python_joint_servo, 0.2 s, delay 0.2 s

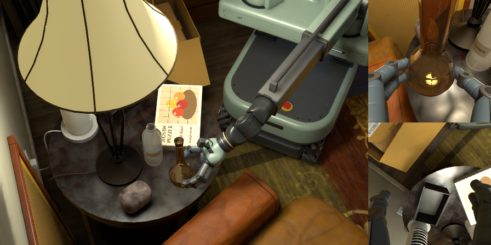R joints 27 115 172 -1 -115 -117, 521 -422 789, 0 0 -100, 0 100 0, 126, tips 0 -75 146, 12 74 147, -12 74 147. L joints -9 91 267 38 -47 34, 871 -85 666, 62 -55 -56, -72 -68 -13, 68, tips 0 46 146, 12 -39 147, -12 -40 147. Torso joints 270. Camera 1704 341 2279, -51 -26 -82, -44 90 -1
right.servo_j([0.467, 2.008, 0.172, -0.013, -2.009, -2.045])
right.gripper.move(0.126)
right.move_thumb(0.000, -0.075, 0.146)
right.move_index(0.012, 0.074, 0.147)
right.move_middle(-0.012, 0.074, 0.147)
left.servo_j([-0.163, 1.591, 0.267, 0.668, -0.819, 0.590])
left.gripper.move(0.068)
left.move_thumb(0.000, 0.046, 0.146)
left.move_index(0.012, -0.039, 0.147)
left.move_middle(-0.012, -0.040, 0.147)
torso.move(0.270)

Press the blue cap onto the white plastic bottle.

left.servo_j([-0.232, 1.648, 0.260, 0.276, -0.728, 0.654])
left.gripper.move(0.054)
left.move_thumb(0.000, 0.016, 0.140)
left.move_index(0.012, -0.018, 0.143)
left.move_middle(-0.012, -0.019, 0.143)
